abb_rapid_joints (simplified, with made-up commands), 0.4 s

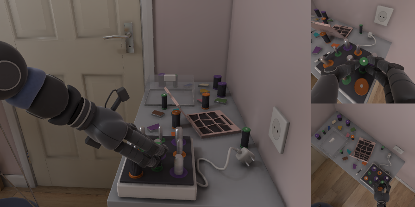R joints 111 67 -123 121 -28 -21 -163, 816 -315 104, 69 31 -65, 42 -91 2, 15, tips 0 -20 176, 15 19 178, -15 18 178. Torso joints 569. Base. Camera 833 -799 441, -2 91 -41, 100 0 -3
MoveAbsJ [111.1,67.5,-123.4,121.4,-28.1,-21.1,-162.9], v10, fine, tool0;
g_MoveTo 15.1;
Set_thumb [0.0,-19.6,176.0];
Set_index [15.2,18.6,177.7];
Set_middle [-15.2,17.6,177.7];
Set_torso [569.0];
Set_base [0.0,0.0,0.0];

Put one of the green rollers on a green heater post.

MoveAbsJ [110.3,67.5,-123.5,121.3,-27.3,-21.4,-163.5], v20, fine, tool0;
g_MoveTo 17.3;
Set_thumb [0.0,-21.3,176.1];
Set_index [15.2,20.3,177.8];
Set_middle [-15.2,19.2,177.7];
Set_base [0.1,0.0,0.0];
